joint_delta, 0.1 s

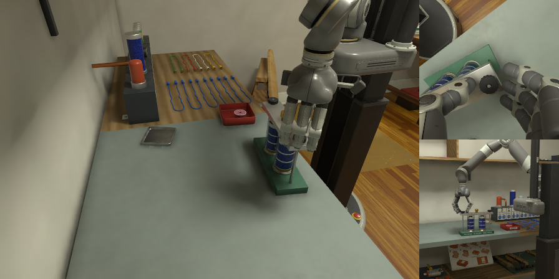R joints -37 34 14 98 -26 57 -11, 438 423 188, 0 0 -100, 61 79 0, 42, tips 0 -34 176, 30 31 178, 0 32 178, -30 31 178. Torso joints 871. Base. Camera 781 907 548, -19 -81 -56, -97 23 -1

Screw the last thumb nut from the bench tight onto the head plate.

R544507558501454505266501t500500500i500500500m500500500r500500500 B500500500
